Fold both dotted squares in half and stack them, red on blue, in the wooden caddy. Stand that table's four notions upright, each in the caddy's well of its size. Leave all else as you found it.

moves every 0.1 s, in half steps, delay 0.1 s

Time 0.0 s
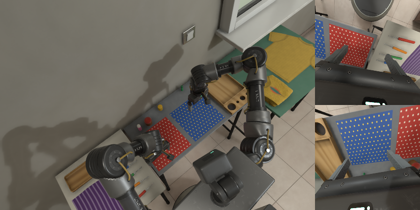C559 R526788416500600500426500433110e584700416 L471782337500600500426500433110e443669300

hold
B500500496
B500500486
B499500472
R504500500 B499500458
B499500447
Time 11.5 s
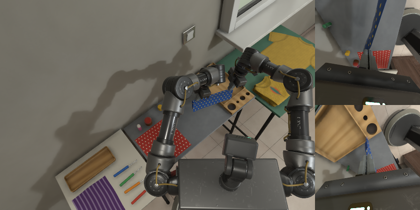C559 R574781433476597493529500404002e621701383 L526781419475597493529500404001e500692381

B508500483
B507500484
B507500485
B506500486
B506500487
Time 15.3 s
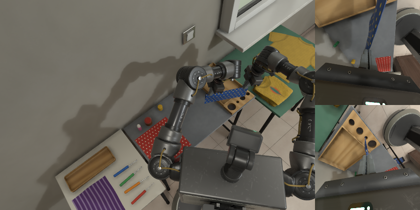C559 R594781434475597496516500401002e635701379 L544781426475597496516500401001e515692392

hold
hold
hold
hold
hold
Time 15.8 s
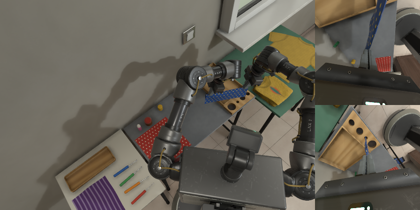C559 R594781434475597496516500401002e635701379 L544781427475597496516500401001e515692392

hold
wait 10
B500500501
B495500509
B487500526
R496498498 B478499544
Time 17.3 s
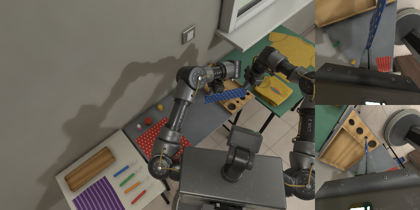C559 R593781434475597496517500401002e634701379 L544781426475597496517500401001e514692392

R491494495 L492496494 B472499558
L489496495 B470498561
R496498498 B472498557
B478499544
R505502503 L505502503 B487500523
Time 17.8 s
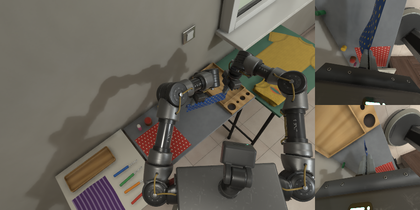C559 R561780428477597491535500407002e613701382 L514781410476597491535500406001e493692371

R509502505 L509502505 B495500504
R507502504 B500500486
B501500469
R504500500 L502500501 B500500454
R506498496 L505498498 B500500441
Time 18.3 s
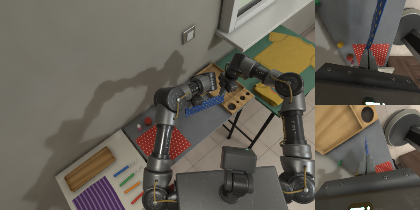C559 R562781425477597491535500406002e613701379 L515781408476597491535500406001e493692368

B500500432
B500500426
B500500427
R498500499 B500500428
B500500434
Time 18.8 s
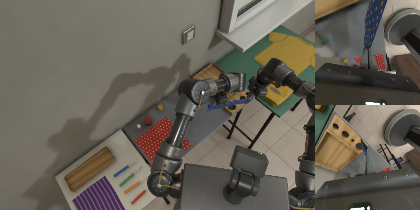C559 R600781415475597497512500401002e638701358 L550781409475597497512500401001e519692376

B500500443
B500500456
R496500503 L497500501 B500500471
B501500487
R494500504 L493500501 B507500498
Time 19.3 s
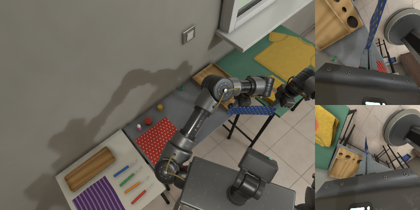C559 R626781401475597502493500400002e653701338 L576781405474597502493500400001e539692378

L495500502 B520500504
B535500507
B548500509
B555500510
B558501511
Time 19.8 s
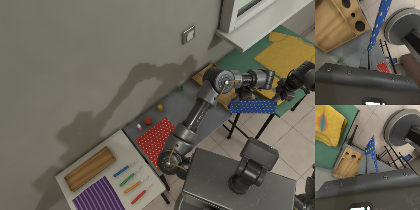C559 R629780414475597502494500400002e657702351 L579780417475597502494501400001e543692390

B556501511
B550500508
B539500505
R502498496 B524500505
hold
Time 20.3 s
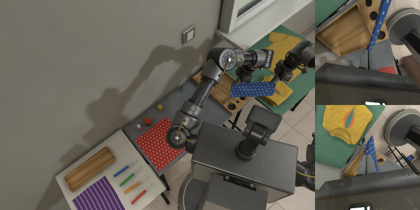C559 R634781443475597500497499400002e664702380 L584781444475597501497500400001e549692415

hold
hold
hold
hold
hold
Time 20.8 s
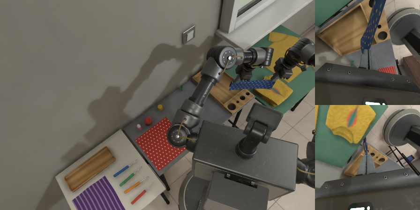C559 R634780444475597501498500400002e664701382 L584780445475597501498501400001e549692417

hold
hold
hold
hold
hold
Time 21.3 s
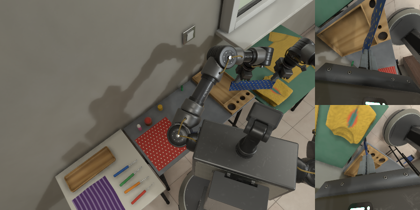C559 R634781444475597500498500400002e664701382 L584781445475597501498500400001e549692417

hold
hold
hold
R472500497500508500500 L475500510500508500500
R443500494500516500500 L449500521500516500500
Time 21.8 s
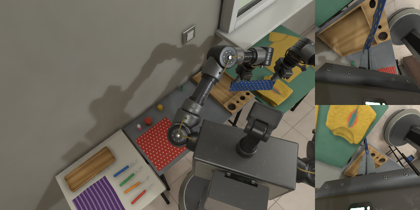C559 R634781444475597500498500400002e664701382 L584781445475597501498500400001e549692417

R411500491502524501500 L418500533501524498500
R390500487503530499500 L401500537501530498500
R382500485503532499500 L393498540503532499500
R381500487502532501500 L397498540502532501500
R385500489502532501500e448504523 L401500540500532500500e404492526
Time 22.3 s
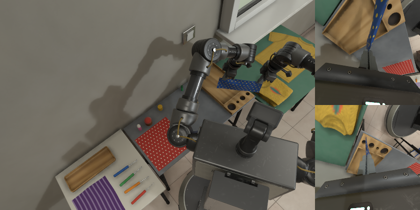C559 R613781442476597507477501403002e661704385 L565781453476597507477501403001e530686424

R385502489502532501500e436502524 L404500539500532500500e401498524
R382500490502532501500 L404500539503530499500e402498518
R384500491500530500500 L408500536503530499500e403504514
R385498489500530500500 L410500535500530500500e405508510
R388502491503530499500 L414502537500530500500e411510504
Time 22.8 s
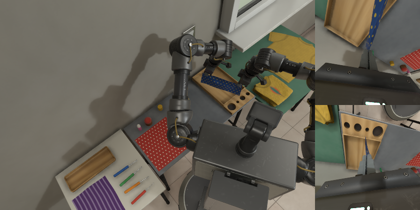C559 R584781439479597514452503413002e645705391 L541781463479597514452503412001e506685429

R408518496503532499500 L435516544503532499500e428524509
R434536502503532499500 L467536548503532499500e455540518
R475554510503530499500 L509554549503530499500e490560529
R508566515504524497500 L536564548504526497500e516566530
R525566517504520497500 L547566540504520497500e528560525
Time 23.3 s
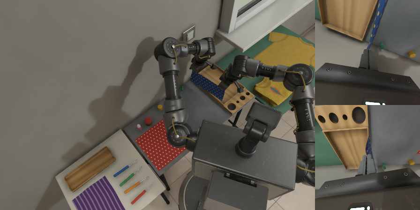C559 R563787439485597521430505429002e626709395 L528787474485597520430504429001e491693433

R524560514504516497500 L545562531504516496500
R525550517504510497500 L543552531504510496500
R532542525504506496500 L542542532504506496500
R542536532 L547536535504504496500
R548534533502502496500 L549534536
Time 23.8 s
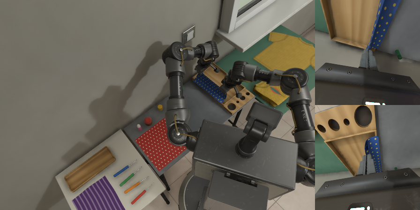C559 R570802444491596525422509438002e627719397 L539802483491597524422508438001e500706438

R547534535 L549534536504500497500
R545536534 L545536534
R542538532501500498500 L541538530
R539538529 L539538529
R534536526503500499500 L536536527
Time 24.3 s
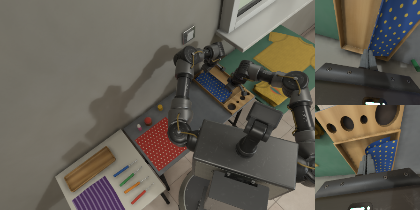C559 R581811453493596526422511439002e630725397 L550811492493596526422511439001e513716439

R532534525 L532534525
R529534522 L529534522
R526532520 L526532520
R523528516 L521528517
R518524513e498510499 L518524513
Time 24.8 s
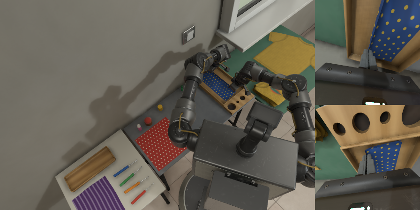C559 R589820459493596527422512439002e632732397 L558820498493596526422511439001e526727437

R510514507 L510514507
L504504502501500498500
hold
R500498500 L500498500
hold
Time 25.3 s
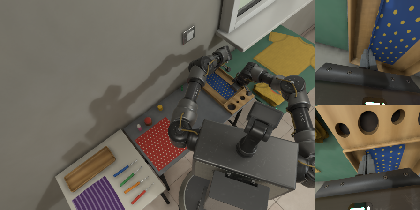C559 R591823461493596527422512439002e632734397 L561823500493596526422511439001e530731436

R502500501500500500524 L500500500500500500524
L500500500
hold
hold
hold
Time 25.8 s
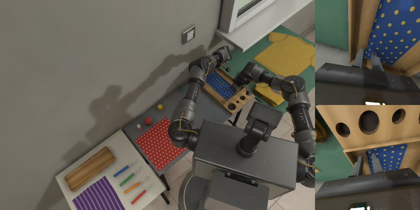C559 R592823461493596527422512439026e631734397 L561823500493596526422512439025e530731436

hold
R501488498 L500488500
R499466497 L500468500
R495444488 L495444488
R487430469 L488430467
R483430449498496499503 L480428443500496500503
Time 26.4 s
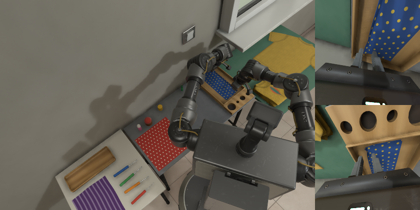C559 R591816459493596527422512439026e633730397 L560816499493596527422512439025e528726437

R484436438497490501500 L473434424499490502500
R491454446496480503506 L474452418498482504509
R504472462496472504500 L478474419496472504500
R511488474496464504506e537482489 L482490421494464504506
R512494481496462504500 L482494426494462504500
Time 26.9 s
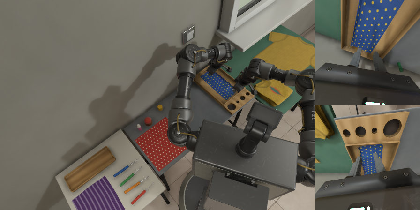C559 R589804447488596524432510428040e642720395 L554804480488596525431510428040e515710438

R512496481494462504506 L479494427494462504507
R513494479494464504500 L480494425494462504500e503480495
R513492479495464502507 L482496426494462504506e504474493
R514492480496464503500 L482494424494462504500e504476493
R512494481495464502505 L482496426494464504505e497486496
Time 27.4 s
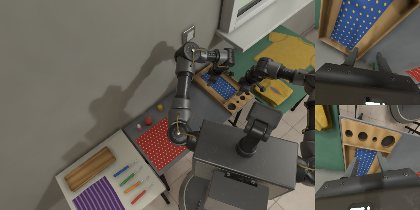C559 R592802442479597515458505409054e649717392 L550802462479597515458505409053e513706437

R512496481495464502500 L481494427492464503500e493486496
R510494485495468502503 L482496437493468501503e493486496
R509496487495476502500 L487496451495474502500
R505496491497486501500 L494498468497484501500
L496498485
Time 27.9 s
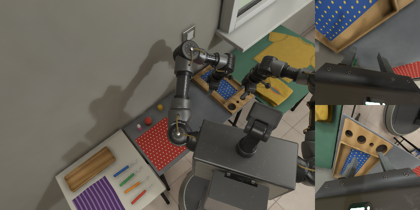C559 R595801438475597504483500401062e652714391 L546801447475597505483501401061e512702436

R500500500500498500500
L500500500
hold
hold
hold
B499500503
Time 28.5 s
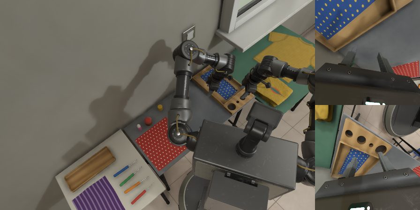C559 R595801438475597504485500401062e652714391 L545801446475597504485500401061e511702436

B497500510
B493500522
L496498498 B489500534
R495498497 L495498497 B485499545
L495498497 B482499554
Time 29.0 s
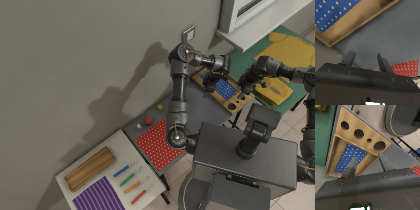C559 R587801438474597502491500400062e646714394 L537801442475597502490500400061e503702431

L496500498500498500500 B478499562
R498498499 B476499569
B475498576
B474498579
L498500499 B473498581
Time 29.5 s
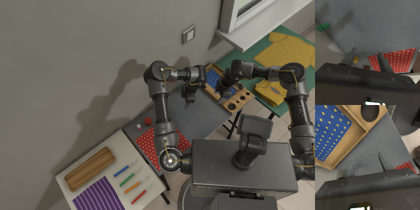C559 R553801430475597496514500401062e621714402 L503801423475597496515500401061e473702404

R500500500 B472498581
B473498581
L501498498 B474498577
B476498572
R502500501 B478499564
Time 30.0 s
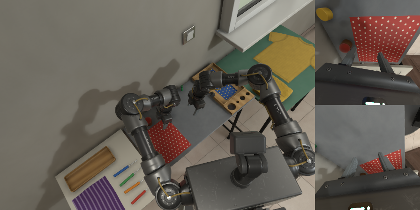C559 R514801410477597489542500409062e588714403 L469801389477597489543500410061e446702362

B480499557
L504498502 B484499548
B487499539
R501500503 B491499528
L501502503 B495500516
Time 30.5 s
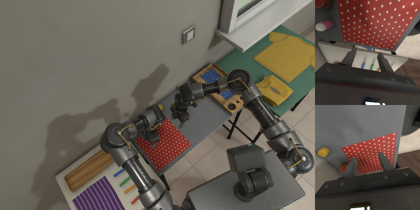C559 R493801391480597485559500419062e567714398 L453801361480597485559500420061e435702331

R504500504 L504500504500502500500
hold
L501500503
hold
hold
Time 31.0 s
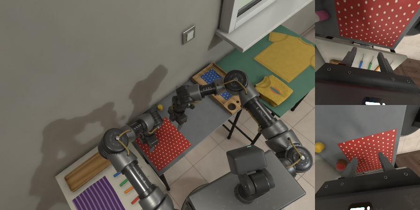C559 R491801389480597484561500421062e564714397 L452801358480597485561500421061e435702326

R499500497
L502500501
hold
hold
hold
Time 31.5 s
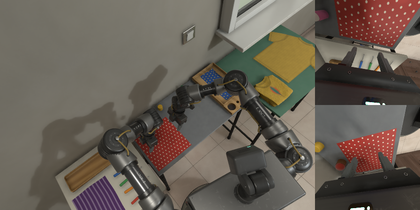C559 R491801389480597484561500421062e564714397 L451801358480597485561500421061e434702326

R500524500 L500524500
R500552500 L500552500
R500578500 L499578497
R497584501 L498584499
R498574499 L498574499500498500500
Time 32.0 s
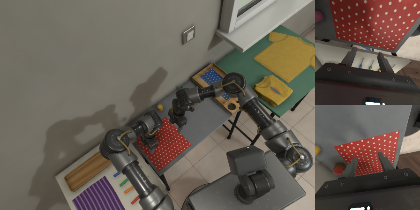C559 R491810389480597484561500421062e563720398 L451810358480597485561500421061e434709329

R501556498 L500556500
R503530499 L501530498
R500512500 L501512498
hold
hold
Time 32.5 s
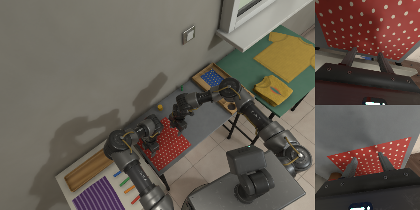C559 R491822389480597484561500421062e561729398 L451822358480597484562500421061e434718331

R501498498
hold
hold
hold
R500508500 L500508500
R500518500 L500516500
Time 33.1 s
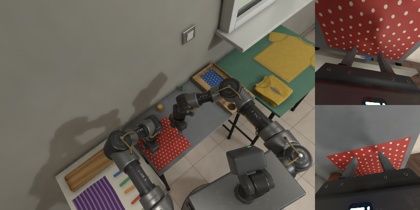C559 R491822388480597484561500421062e561729398 L451822358480597484562500421061e434718331

R500522500 L502520501
R499518502500500500491 L501516503500502500491
R502512501 L500510500
R502504501500500500487 L500504500500500500483
hold
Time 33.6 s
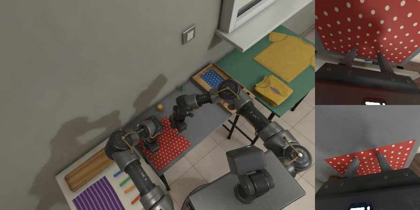C559 R490825389480597484561500421053e561732397 L451825358480597484561500421056e435721332

R500502500500500500490 L500502500500498500490
hold
R500502500500498500490 L498502499500500500490
hold
R500502500501500498490 L498502499500500500490
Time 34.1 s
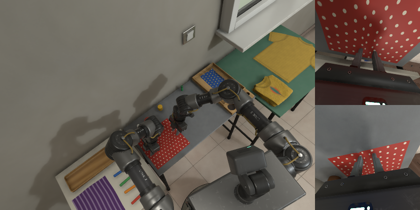C559 R491825388480597484562500421025e561732398 L451825358480597484562500421025e435721332

R500502500501502498490 L500502500500500500490
R500502500500502500492 L500502500500500500492
R500502500500500500492 L500502500500500500492
R500502500500500500503 L500502500500500500503
R499502502500500500495 L498502499500500500495
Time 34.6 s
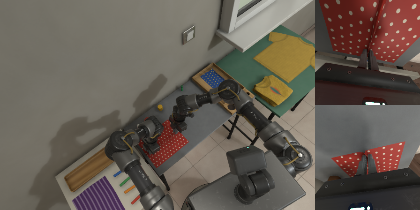C559 R491826388480597484561500421006e561732397 L451825358480597485562500421006e435721332

hold
hold
hold
hold
hold
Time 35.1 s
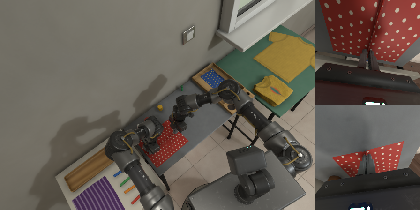C559 R490825389480597484561500421002e561732397 L451825358480597485561500421008e434721332

hold
hold
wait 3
R500478500e501474503 L500478500
R503450499e506460501 L500450500
R500416500e513438505 L500418500
